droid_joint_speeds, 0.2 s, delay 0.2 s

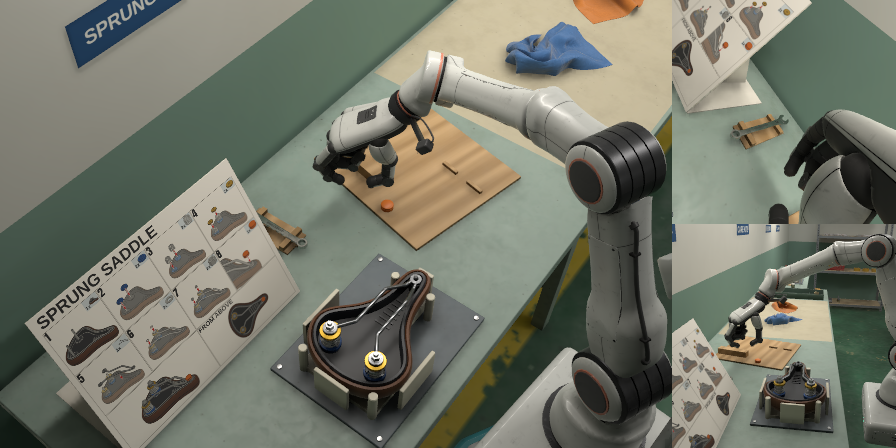R joints 17 17 98 27 58 -94, 661 -47 91, 0 4 -100, 79 61 3, 23, tips 23 34 155, 24 96 157, 8 61 106, -14 57 94, -30 56 84. Torso joints 371. Base. Camera -50 730 1256, 44 -45 -77, -72 -70 -1

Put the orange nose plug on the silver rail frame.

[-0.02, -0.24, 0.33, 0.03, -0.56, 0.75, 0.86, 0.002, 0.009, -0.002, 0.003, -0.015, -0.007, -0.001, 0.001, -0.007, 0.000, 0.000, 0.000, 0.000, 0.000, 0.000, 0.000, 0.000, 0.000, 0.00]
